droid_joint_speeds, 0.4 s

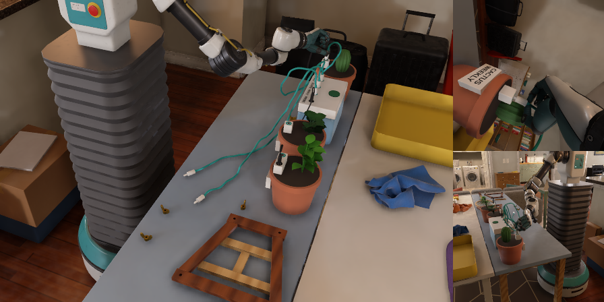R joints 0 44 69 -37 -26 14, 445 -661 991, 15 -93 -35, 99 16 0, 0, tips 18 34 107, 19 56 109, 6 43 75, -10 40 66, -21 39 60. Torso joints 451. Base. Camera -1250 -876 1844, 73 27 -63, 37 -93 2

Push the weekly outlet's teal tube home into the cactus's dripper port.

[0.00, 0.00, 0.00, 0.00, 0.00, 0.00, 1.00, 0.001, 0.019, -0.012, 0.004, -0.017, -0.015, 0.001, -0.001, -0.009, 0.000, 0.000, -0.006, -0.001, 0.000, -0.005, 0.000, 0.000, 0.000, 0.000]
